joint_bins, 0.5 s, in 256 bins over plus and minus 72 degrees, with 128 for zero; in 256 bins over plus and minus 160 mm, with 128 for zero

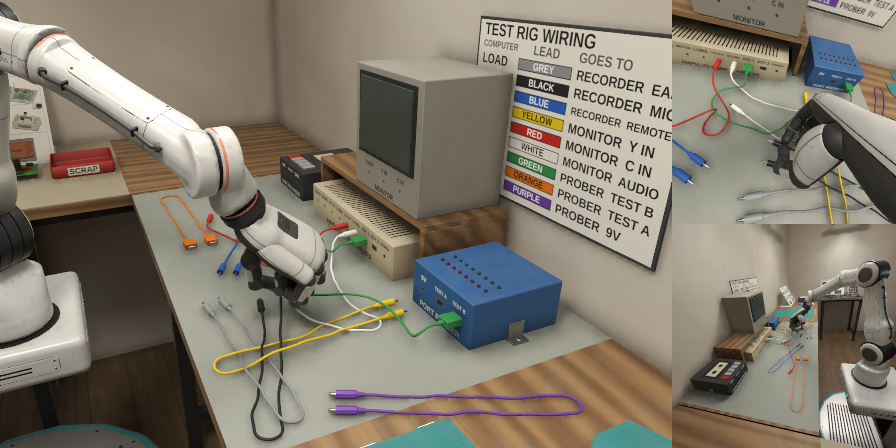R joints 49 11 105 16 63 -58, 490 -304 32, -9 36 -93, 93 -31 -21, 0, tips 25 55 154, 26 81 156, 9 62 98, -14 59 87, -30 57 79. Torso joints 355. Base. Camera 223 -1093 519, 39 83 -40, 90 -43 0

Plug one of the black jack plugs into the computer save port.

128 127 127 127 130 129 0 128 131 127 128 126 127 128 128 126 128 128 127 128 128 127 128 128 128 128
